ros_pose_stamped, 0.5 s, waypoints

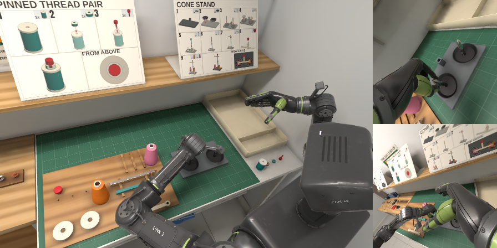R 357 -202 1183, 16 90 -42, 99 -17 0, 96, tips 15 -12 123, 21 106 124, 4 106 125, -13 107 122, -28 104 102. L 465 -36 894, 2 1 -100, -77 64 -1, 2, tips 16 -34 124, 16 -58 126, 7 -45 68, -10 -42 61, -21 -41 55. Base. Camera 43 415 1681, 53 -48 -70, -56 -81 14
right_pose: {position: {x: 0.3572, y: -0.2018, z: 1.1826}, orientation: {x: -0.644, y: -0.543, z: -0.413, w: 0.347}}
right_gripper: {position: 0.0960}
right_thumb: {thumb_x: 0.0150, thumb_y: -0.0120, thumb_z: 0.1231}
right_index: {index_x: 0.0211, index_y: 0.1057, index_z: 0.1242}
right_middle: {middle_x: 0.0040, middle_y: 0.1062, middle_z: 0.1253}
right_ring: {ring_x: -0.0125, ring_y: 0.1067, ring_z: 0.1216}
right_little: {little_x: -0.0281, little_y: 0.1044, little_z: 0.1022}
left_pose: {position: {x: 0.4650, y: -0.0362, z: 0.8942}, orientation: {x: -0.425, y: 0.905, z: 0.001, w: 0.010}}
left_gripper: {position: 0.0022}
left_thumb: {thumb_x: 0.0159, thumb_y: -0.0341, thumb_z: 0.1236}
left_index: {index_x: 0.0159, index_y: -0.0581, index_z: 0.1258}
left_middle: {middle_x: 0.0067, middle_y: -0.0446, middle_z: 0.0685}
left_ring: {ring_x: -0.0098, ring_y: -0.0420, ring_z: 0.0607}
left_little: {little_x: -0.0213, little_y: -0.0409, little_z: 0.0553}
base: {forward: 0.0000, left: 0.0000, turn_left: 0.000}

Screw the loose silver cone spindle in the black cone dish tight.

right_pose: {position: {x: 0.3572, y: -0.2018, z: 1.1826}, orientation: {x: -0.644, y: -0.543, z: -0.413, w: 0.346}}
right_thumb: {thumb_x: 0.0149, thumb_y: -0.0119, thumb_z: 0.1231}
right_index: {index_x: 0.0211, index_y: 0.1056, index_z: 0.1243}
right_middle: {middle_x: 0.0039, middle_y: 0.1062, middle_z: 0.1253}
right_ring: {ring_x: -0.0126, ring_y: 0.1067, ring_z: 0.1216}
right_little: {little_x: -0.0282, little_y: 0.1043, little_z: 0.1022}
left_pose: {position: {x: 0.4651, y: -0.0358, z: 0.8938}, orientation: {x: -0.426, y: 0.905, z: 0.001, w: 0.009}}
left_gripper: {position: 0.0000}
left_thumb: {thumb_x: 0.0124, thumb_y: -0.0484, thumb_z: 0.1210}
left_index: {index_x: 0.0194, index_y: -0.0450, index_z: 0.1218}
left_middle: {middle_x: 0.0067, middle_y: -0.0446, middle_z: 0.0686}
left_ring: {ring_x: -0.0098, ring_y: -0.0420, ring_z: 0.0617}
left_little: {little_x: -0.0213, little_y: -0.0409, little_z: 0.0563}
base: {forward: -0.0001, left: 0.0002, turn_left: 0.000}
